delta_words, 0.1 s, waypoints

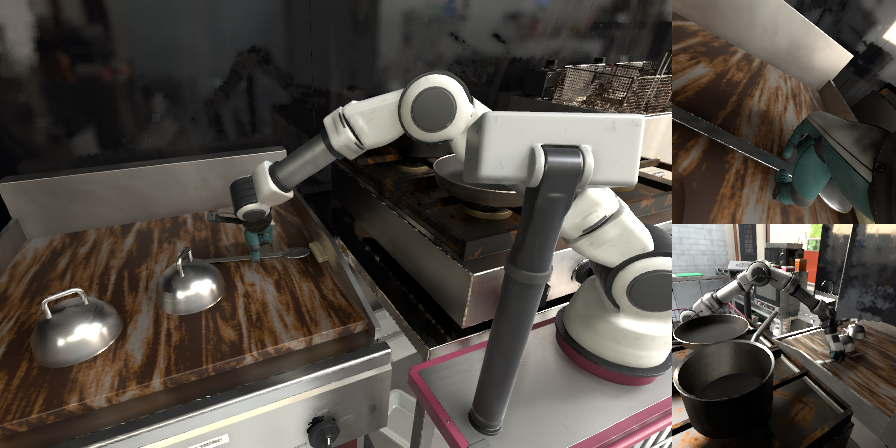R -201 493 771, -3 100 0, -7 0 100, 10, tips 15 27 109, 18 60 110, 6 45 63, -10 43 55. Camera 497, 0 46 89, 100 1 0

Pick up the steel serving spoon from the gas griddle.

R left 3 near 2 tipaway 0 open 11t501495499i499511498m500498507r500499505
